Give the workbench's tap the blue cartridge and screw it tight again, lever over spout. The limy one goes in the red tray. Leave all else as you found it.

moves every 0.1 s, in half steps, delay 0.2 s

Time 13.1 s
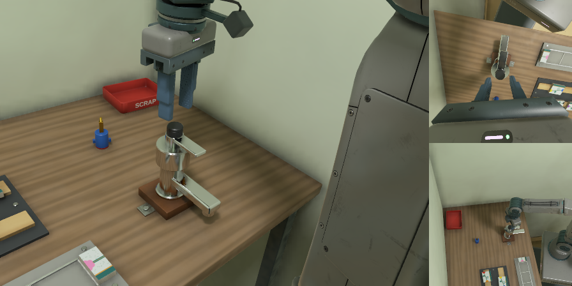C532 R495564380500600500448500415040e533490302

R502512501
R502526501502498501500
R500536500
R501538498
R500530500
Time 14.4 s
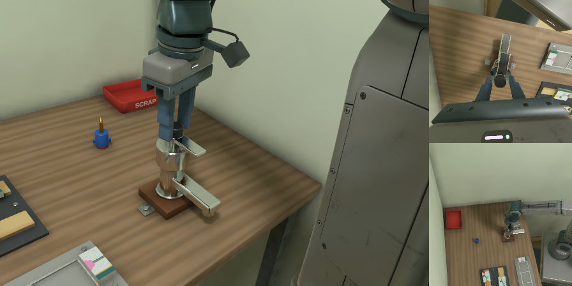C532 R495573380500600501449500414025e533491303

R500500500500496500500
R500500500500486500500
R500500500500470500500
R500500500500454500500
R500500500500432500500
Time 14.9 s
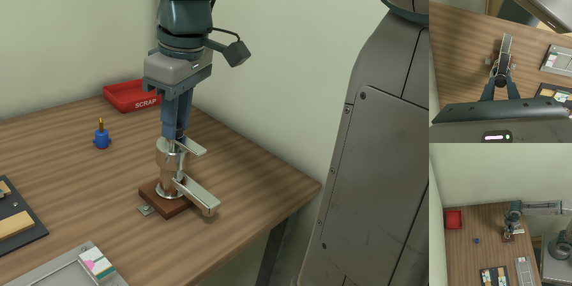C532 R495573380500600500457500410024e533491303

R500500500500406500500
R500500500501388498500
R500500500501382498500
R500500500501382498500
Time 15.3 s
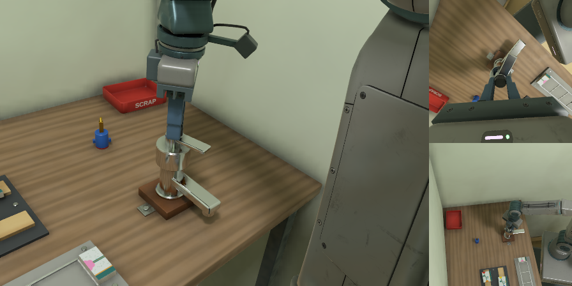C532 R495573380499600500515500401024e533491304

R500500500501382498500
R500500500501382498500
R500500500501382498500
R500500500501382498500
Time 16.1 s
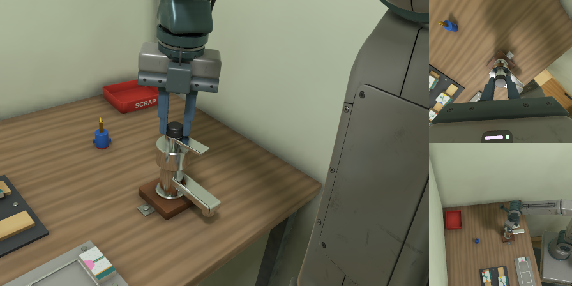C532 R495573380500600500597500523024e533491304

R500500500503382500500
R500500500501382498500
R500500500501382498500
R500500500501382498500
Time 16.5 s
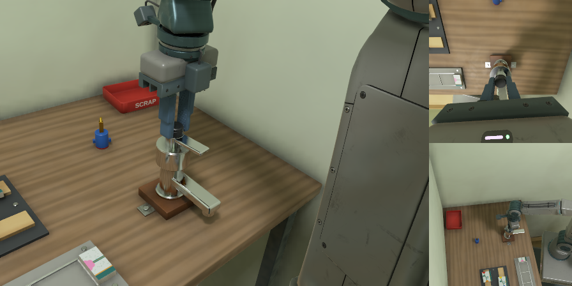C532 R495573380499600499549501587024e533491304

R500500500503382500500
R500500500503382500500
R500500500503382500500
R500500500503382500500
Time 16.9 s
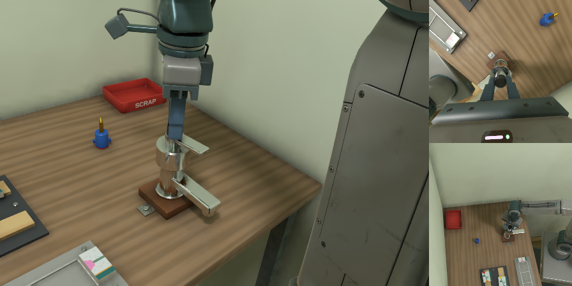C532 R495573380500600499469501595024e533491304

R500500500503382500500
R500500500503382500500
R500500500503382500500
R500500500502408501500
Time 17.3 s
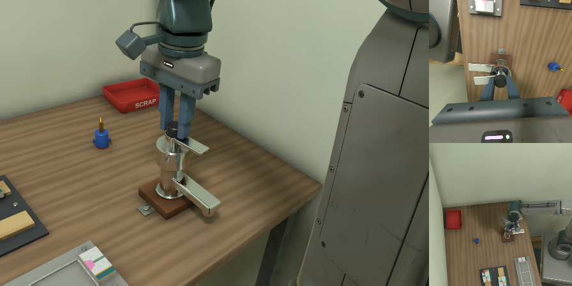C532 R495573380500600499409501541024e533491304

R500500500502452501500
hold
R500500500500498500500
hold
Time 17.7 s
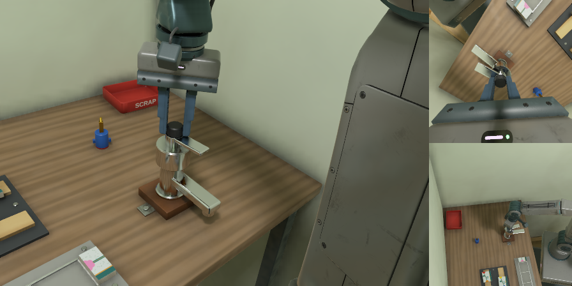C532 R495573380500600500400500501024e533491304

hold
R500500500500512500510
R500500500500528500508
R500500500499560502500
R500500500499590502500
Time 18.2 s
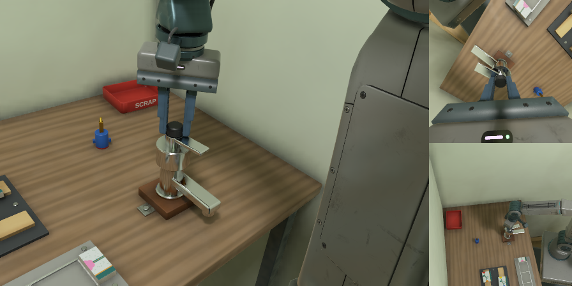C532 R495573380500600500400500509034e533491304

R502500501499608502500
R500500500500612500500
R500500500500612500500
R500500500500610500500
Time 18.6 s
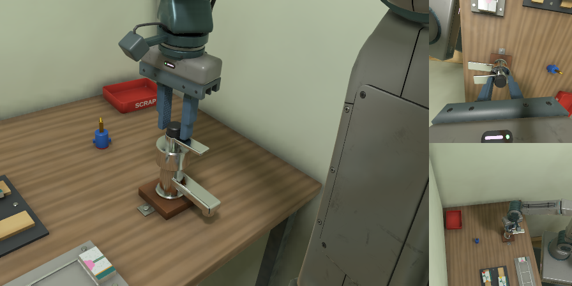C532 R495573380500600500429500571032e533491304

R500500500499610502500
R500500500499610502500
R500500500499612502500
R500500500500612500500
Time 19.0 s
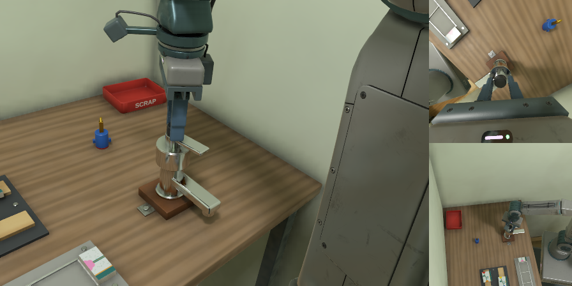C532 R495573380500600500499500600032e533491304

R500500500500612500500
R500500500499610502500
R502500501499610502500
R502500501499612502500
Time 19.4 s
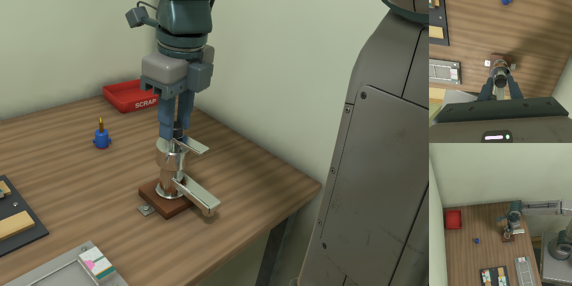C532 R495573380500600500569500572032e533491304

R500498500499612502500
R498498499499610502500
R500500500499610502500
R500500500500612500500
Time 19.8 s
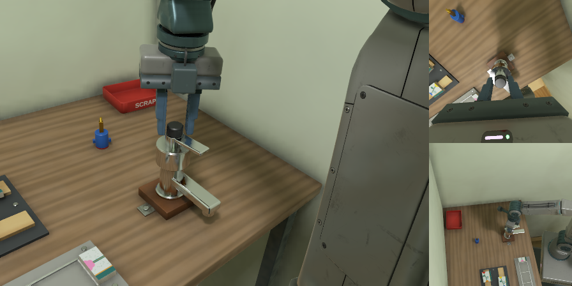C532 R495572380500600500600500502032e533491304

R500500500500612500500
R500500500499610502500
R500500500499610502500
R500500500499612502500
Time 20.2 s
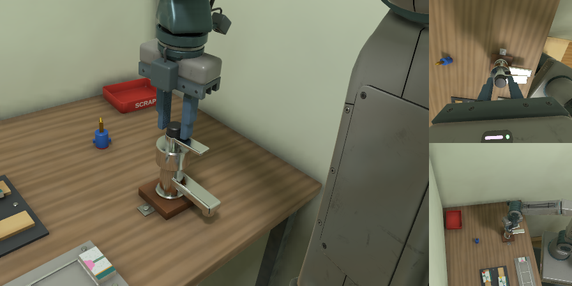C532 R495573380500600500573500432032e533491304

R500500500499612502500
R500500500499610502500
R500500500500610500500
R500500500500606500500
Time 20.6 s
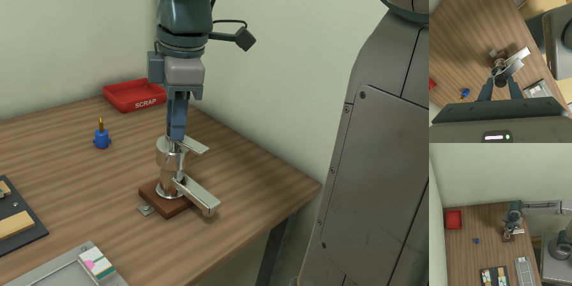C532 R495573380499600500504500400032e533491304

R500500500500580500500
R500500500499548502467
R500500500500516500500
R501500498500490500500
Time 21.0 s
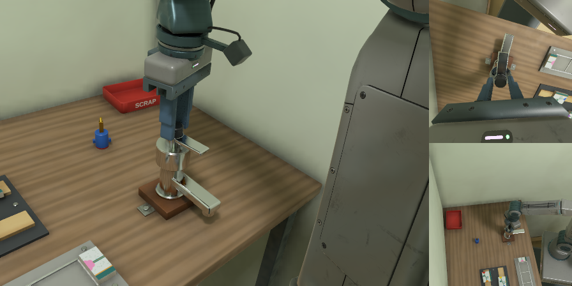C532 R495573380500600500449500414028e533491304

R501500498500446500500
R501500498501410498500
R501500498501390498500
R502500501501384498500
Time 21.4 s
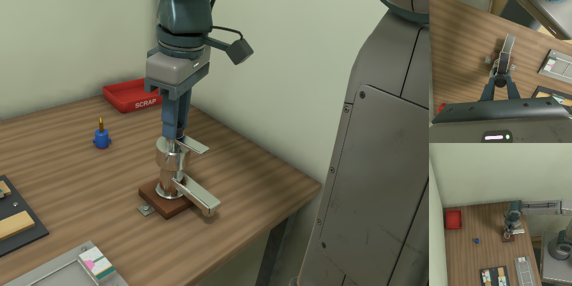C532 R495573380500600500477500403024e533491304

R502500501501384498500
R502500501501384498500
R502500501503386500500
R502500501503386500500
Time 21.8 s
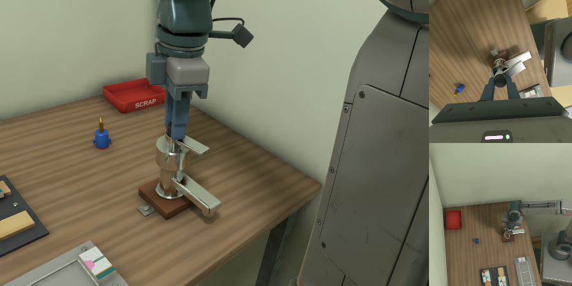C532 R495573380500600499555500416024e533491304

R502500501503386500500
R502500501503384500500
R502500501503384500500
R502500501501386498500
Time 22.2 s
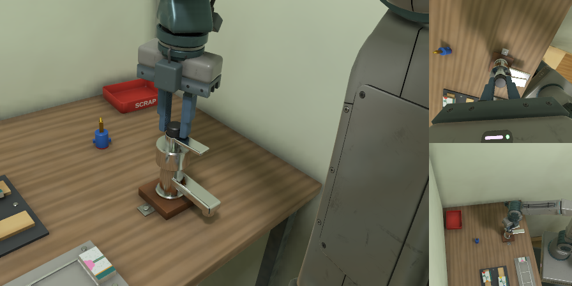C532 R495573380500600500598500481024e533491304

R500500500501386498500
R500500500501386498500
R500500500501384498500
R500500500501384498500
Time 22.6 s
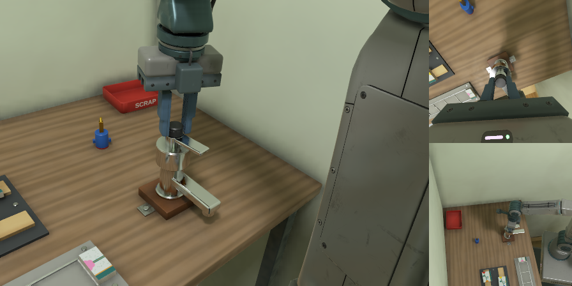C532 R495573380500600500582501557024e533491304

R500500500503386500500
R500500500503386500500
R500500500503386500500
R500500500503384500500
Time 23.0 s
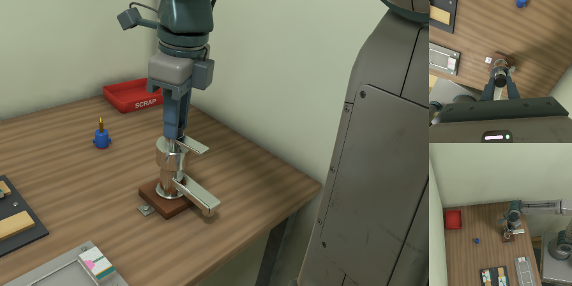C532 R495572380499600499515501599024e533491304

R500500500503384500500
R500500500503386500500
R500500500503386500500
R500500500503386500500
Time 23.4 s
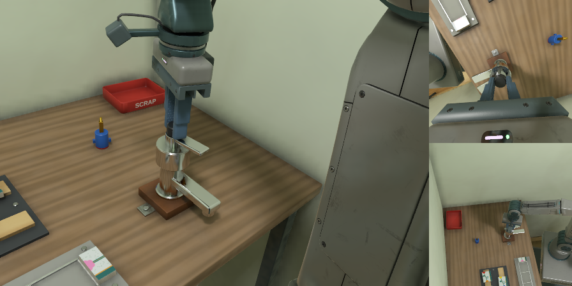C532 R495572380500600499439501580024e533491304

R500500500503386500500
R500500500503392500500
R500500500502430501500
R500500500502470501500
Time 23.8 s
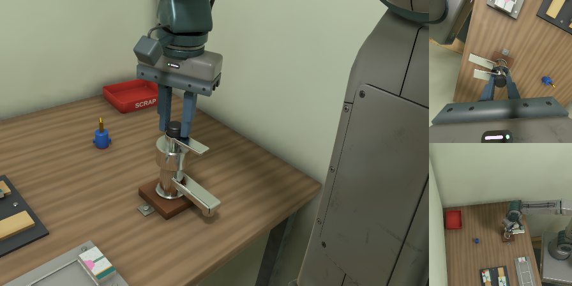C532 R495572380500600500401500513024e533491304

hold
R500500500500500500500
hold
hold
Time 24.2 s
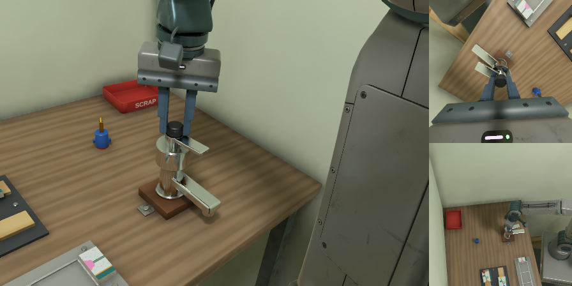C532 R495572380500600500400500500024e533491304

R500500500500512500510
R500500500500528500508
R500500500499562502500
R501500498499590502500
R500500500499608502500
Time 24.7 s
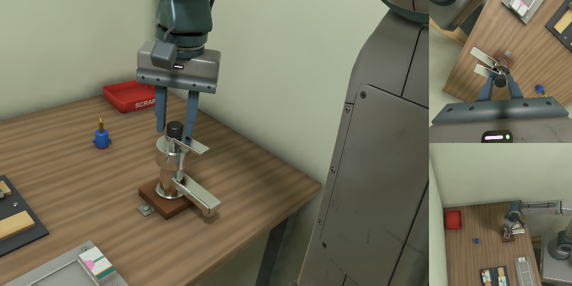C532 R495572380500600500402500521032e533491304

R500500500500610500500
R500500500500612500500
R500500500500610500500
R500500500499610502500
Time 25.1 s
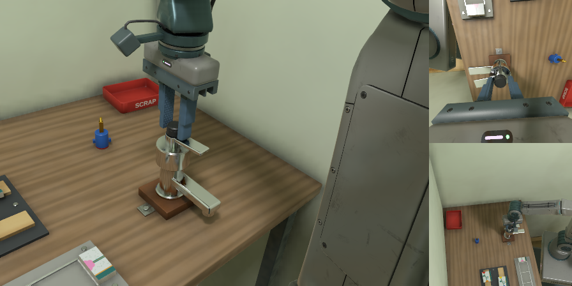C532 R495573380500600500444500583032e533491304

R500500500499612502500
R500500500499612502500
R500498500500610500500
R500500500499610502500
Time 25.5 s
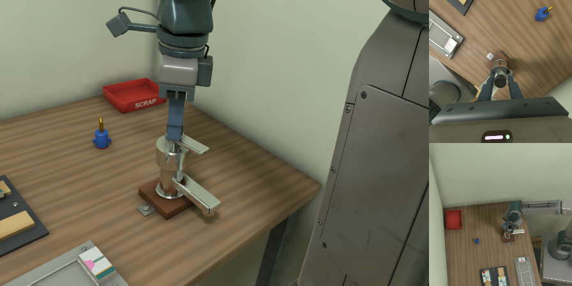C532 R495573380500600500518500598032e533491304

R500500500499612502500
R500500500499612502500
R500500500500610500500
R500500500499610502500
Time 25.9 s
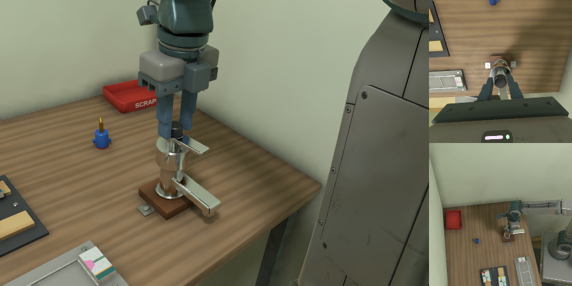C532 R495572380500600500582500557032e533491304

R500500500499612502500
R500500500499612502500
R500500500499610502500
R500500500499610502500
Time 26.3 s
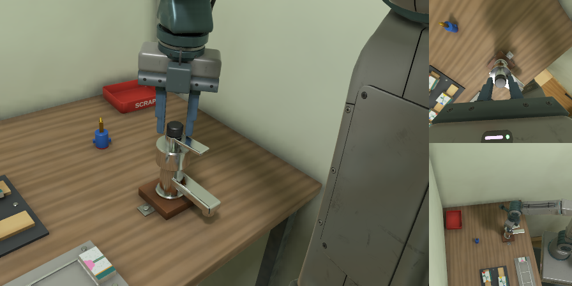C532 R495573380500600500599500483032e533491304

R502498501499612502500
R500500500500612500500
R500500500500610500500
R500500500499610502500
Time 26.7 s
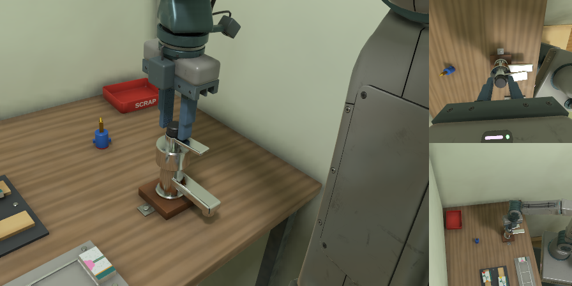C532 R495572380500600500558500419032e533491304

R500500500499612502500
R500500500499612502500
R500500500499606502500
R500500500500580500500
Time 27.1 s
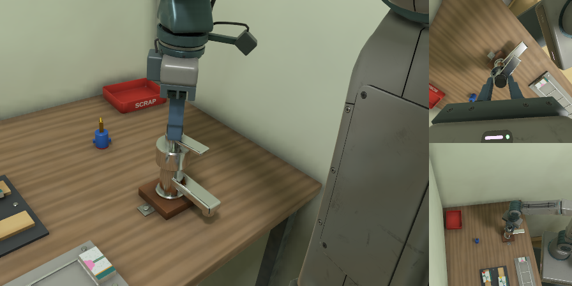C532 R495572380500600500484500401032e533491304

R500500500500548500467
R500500500500516500500
R500500500500488500500
R500500500500446500500
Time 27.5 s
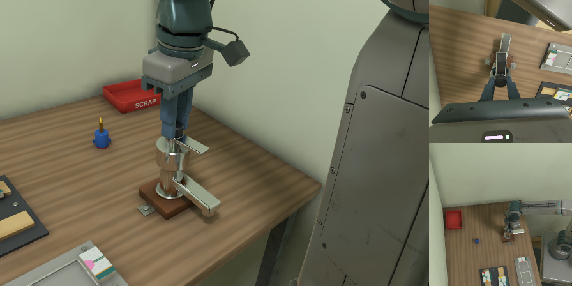C532 R495572380500600500448500415025e533491304

R500500500500410500500
R500500500501390498500
R500500500501386498500
R500500500501386498500
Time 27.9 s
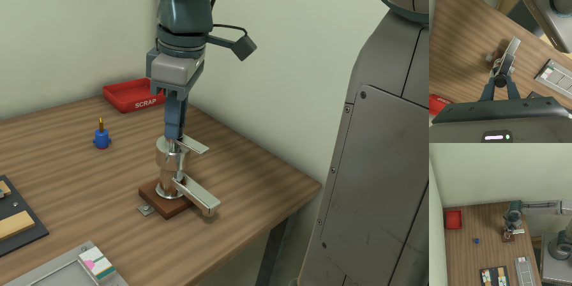C532 R495572380500600500498500400025e533491304

R500500500501386498500
R500500500501386498500
R500500500503384500500
R500500500503384500500
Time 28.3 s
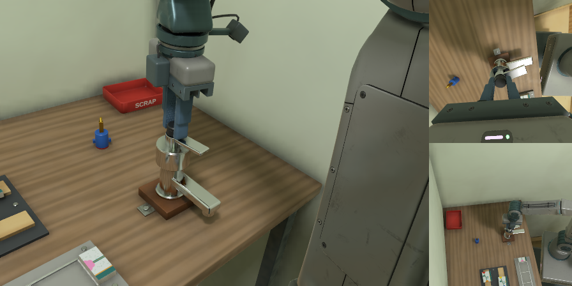C532 R495572380500600500570500429025e533491304

R500500500501386498500
R500500500500386500500
R500500500500386500500
R500500500501384498500
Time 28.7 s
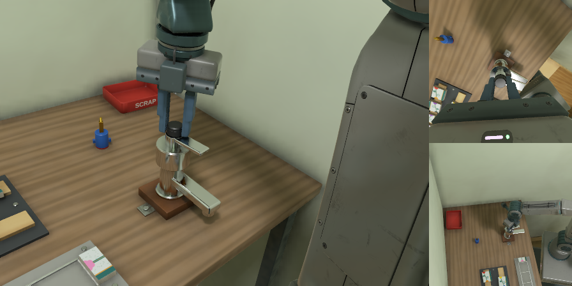C532 R495572380500600500600500501025e533491304

R500500500501386498500
R500500500501386498500
R500500500501386498500
R500500500501384498500
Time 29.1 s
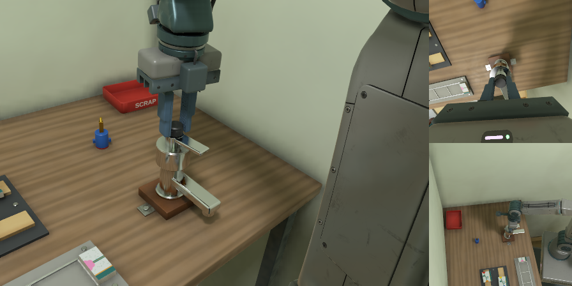C532 R495572380500600500569501573025e533491304

R500500500503384500500
R500500500503386500500
R500500500503386500500
R500500500503386500500
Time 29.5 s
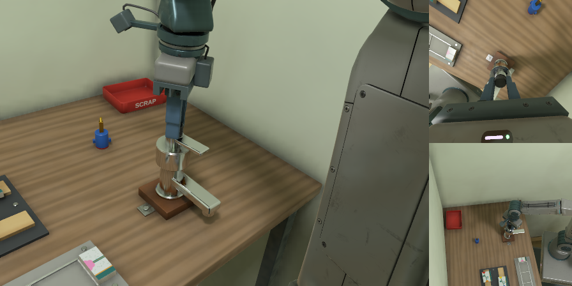C532 R495572380499600499495501600025e533491304

R500500500503384500500
R500500500503384500500
R500500500503386500500
R500500500503386500500
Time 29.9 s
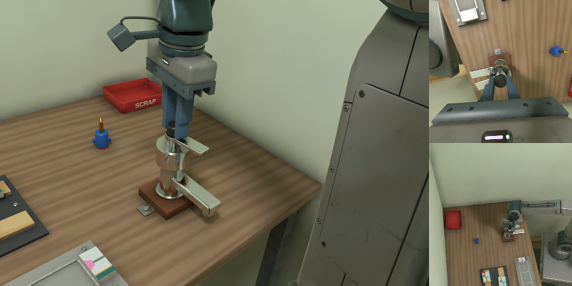C532 R495572380500600499425501566025e533491304

R500500500502392501500
R500500500502430501500
R500500500502472501500
hold
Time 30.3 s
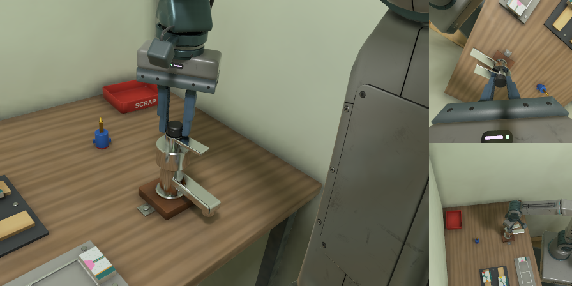C532 R495572380500600500400500503025e533491304

hold
R500500500500512500510
R500500500500528500508
R500500500500562503500
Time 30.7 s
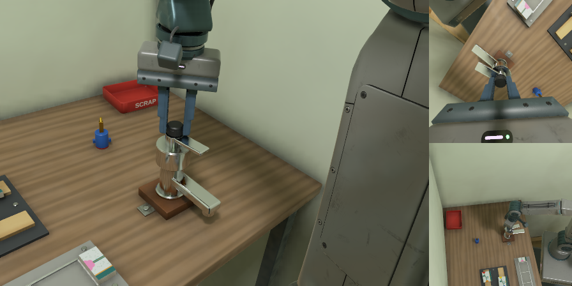C532 R495572380500600500400500503034e533491304

R500500500500594503500
R500498500499612502500
R500498500499614502500
R500500500500614500500
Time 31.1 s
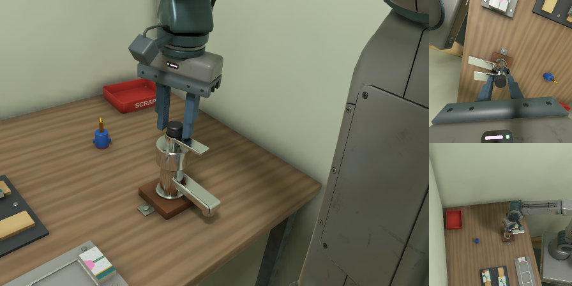C532 R495572380500600500418500557033e533491304

R501500498500614500500
R500500500499614502500
R500500500499614502500
R500500500499614502500
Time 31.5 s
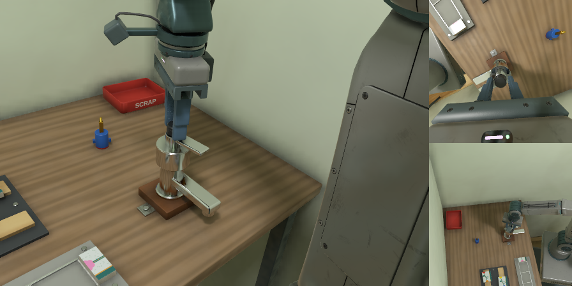C532 R495572380500600500483500599033e533491303

R500500500499614502500
R500500500499614502500
R500500500497616500500
R500500500497616500500
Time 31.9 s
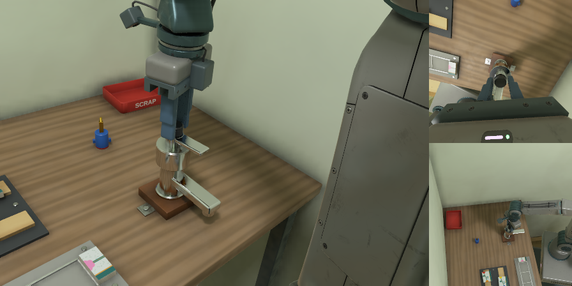C532 R495572380499600500559500581033e533491303

R500500500500614500500
R500500500500614500500
R500500500499614502500
R502500501499614502500
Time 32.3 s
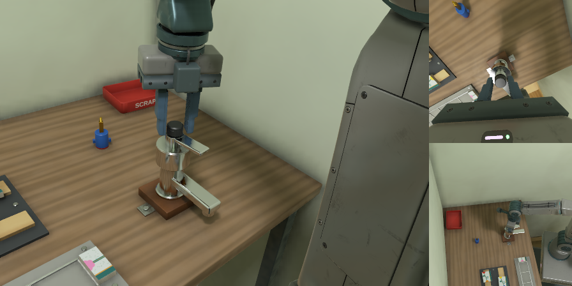C532 R495572380500600500599500513033e533491304

R502500501500614500500
R500500500500614500500
R500500500499610502500
R500500500499582502500
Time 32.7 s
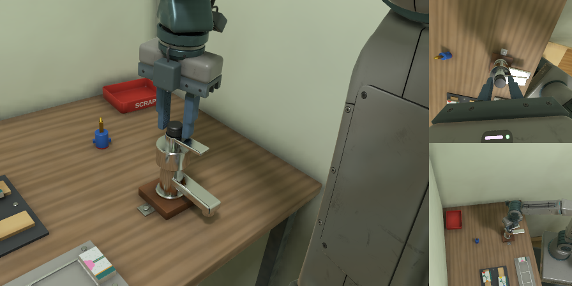C532 R495572380500600500578500438033e533491304

R500500500500548500467
R500500500500516500500
R500500500500490500500
R500500500500450500500
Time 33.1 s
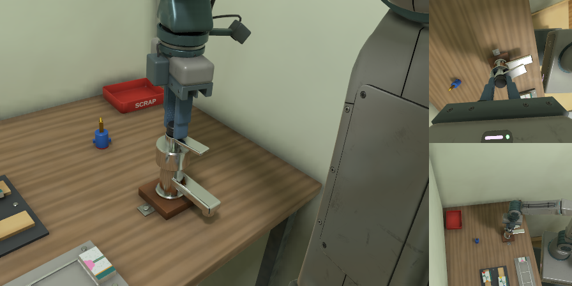C532 R495572380500600500548500412024e533491304

R500500500500414500500
R500500500501396498500
R500500500503392500500
R500500500501390498500
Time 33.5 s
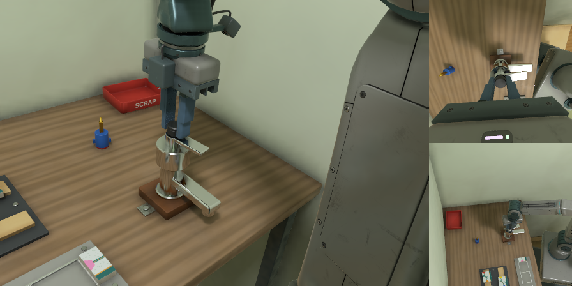C532 R495572380500600500584500446024e533491304

R500500500500390500500
R501500498500392500500
R501500498501392498500
R501498498501392498500
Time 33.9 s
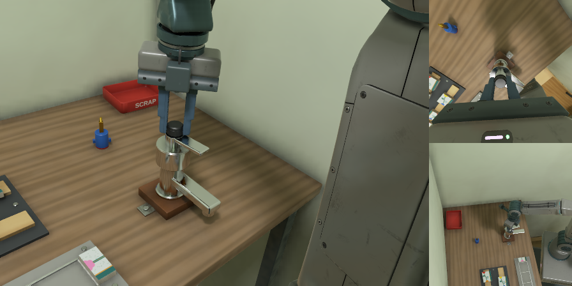C532 R495572380500600500598500519024e533491304

R501498498501390498500
R501496498501390498500
R501496498501392498500
R501494498503392500500
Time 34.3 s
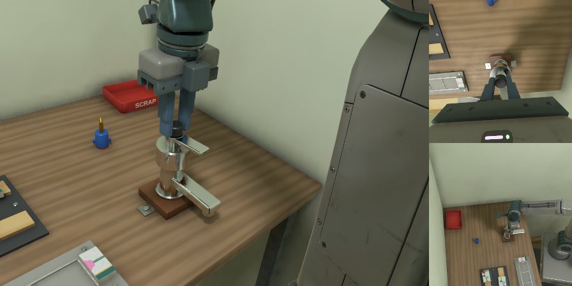C532 R495572380500600499557501582024e533491304

R503494500503392500500
R503494500503390500500
R502494501503390500500
R502494501503392500500
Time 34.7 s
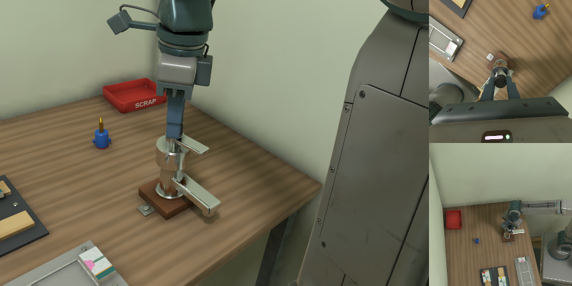C532 R495572380499600499485501599024e533491304

R502494501503392500500
R502494501503392500500
R500498500503398500500
R500500500501432498500
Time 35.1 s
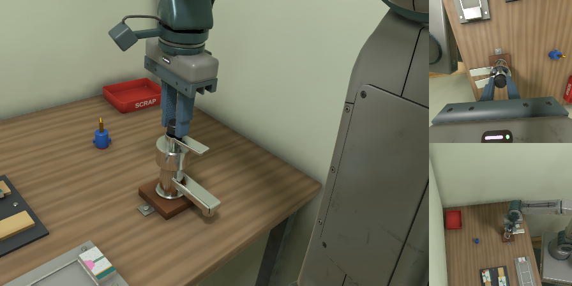C532 R495571380500600500421500562024e533491304

hold
hold
hold
R500490500
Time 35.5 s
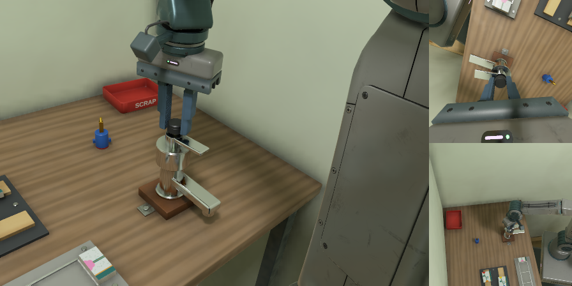C532 R495571380500600500407500536024e533491304

R499480502500502500500
R484474513500516500500
R467482528499536502500
R448514545499558502500
R436546557500572500500
